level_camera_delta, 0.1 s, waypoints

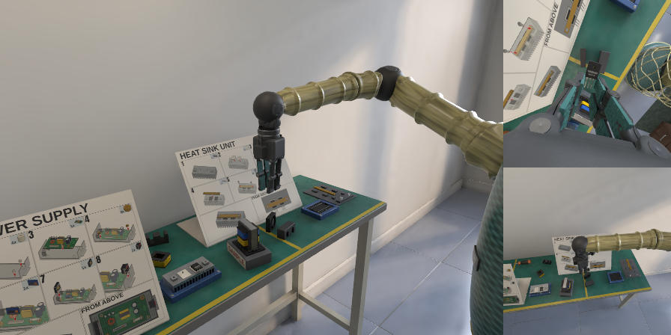R 44 391 953, 0 100 1, 75 0 -66, 19. Base. Camera 566, -1 33 94, 100 2 0

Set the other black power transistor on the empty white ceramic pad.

R479497473500484501492 B500500500
